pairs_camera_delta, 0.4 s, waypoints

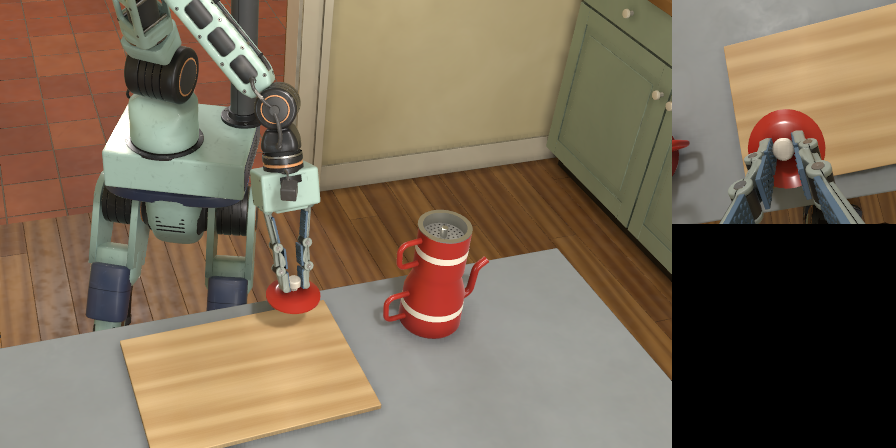R -69 85 1502, 7 95 29, -92 18 -36, 20. Camera 1094, 7 -80 -59

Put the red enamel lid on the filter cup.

position x=+115 y=-110 z=-34 rotation rx=+0.6 ry=-2.2 rz=-1.1 grip=-20
